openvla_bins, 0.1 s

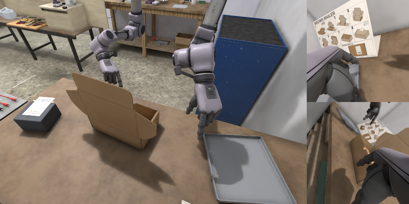R -205 -85 814, -1 91 41, 62 33 -71, 71, tips 15 -12 123, 26 105 125, 5 43 75, -11 40 66, -27 37 60. L 142 72 525, -13 78 61, -23 -62 75, 71, tips 15 12 123, 26 -105 125, 5 -43 74, -11 -40 66, -27 -38 59. Base. Camera 561, 1 -73 -69

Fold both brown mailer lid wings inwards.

121 130 111 126 118 123 181 128 131 129 128 126 129 128 128 128 128 128 128 128 128 128 126 128 128 124 139 137 189 128 128 128 128 129 128 128 128 128 128 128 128 128 128 128 128 128 128
